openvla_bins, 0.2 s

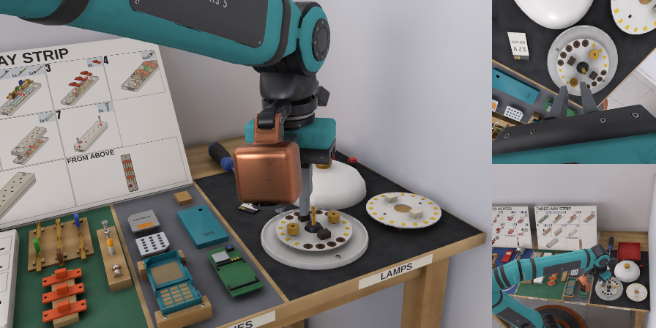R 64 55 629, 7 92 39, 94 8 -34, 24. Camera 369, -7 -92 -39

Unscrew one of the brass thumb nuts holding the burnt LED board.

129 139 132 128 128 128 55
